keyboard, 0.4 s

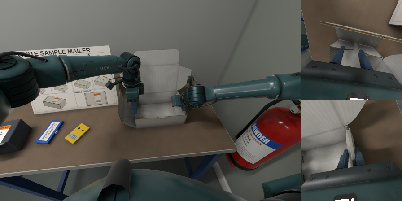R 142 461 447, -8 80 59, 99 2 11, 21. L -72 425 392, 1 100 -9, -9 9 99, 44. Base. Head -11 45. Camera 1306, 0 70 71, 100 0 0

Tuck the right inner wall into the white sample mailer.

R> d3 r1 x14 L> z2
